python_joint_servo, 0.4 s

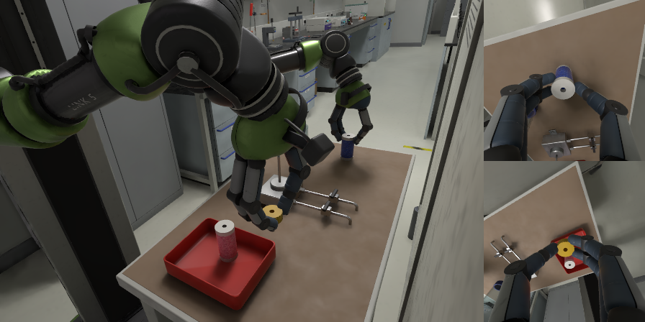R joints -24 32 78 32 -85 129, 609 83 177, 0 0 -100, -18 -98 0, 15, tips 0 -17 144, 12 14 146, -12 17 146. L joints 47 18 81 33 -76 122, 489 573 66, 0 0 -100, 99 -16 0, 28, tips 0 22 145, 12 -22 147, -12 -23 147. Torso joints 730. Camera 797 -148 410, -63 62 -47, 73 68 -9
right.servo_j([-0.424, 0.552, 1.360, 0.562, -1.483, 2.248])
right.gripper.move(0.015)
right.move_thumb(0.000, -0.017, 0.144)
right.move_index(0.012, 0.014, 0.146)
right.move_middle(-0.012, 0.017, 0.146)
left.servo_j([0.820, 0.308, 1.418, 0.580, -1.331, 2.132])
left.gripper.move(0.028)
left.move_thumb(0.000, 0.022, 0.145)
left.move_index(0.012, -0.022, 0.147)
left.move_middle(-0.012, -0.023, 0.147)
torso.move(0.730)

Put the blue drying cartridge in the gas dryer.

right.gripper.move(0.001)
right.move_thumb(0.000, -0.002, 0.138)
right.move_index(0.012, 0.002, 0.141)
right.move_middle(-0.012, 0.001, 0.139)
left.servo_j([0.819, 0.306, 1.426, 0.579, -1.335, 2.136])
left.gripper.move(0.009)
left.move_thumb(0.000, 0.001, 0.137)
left.move_index(0.012, -0.004, 0.140)
left.move_middle(-0.012, -0.005, 0.140)
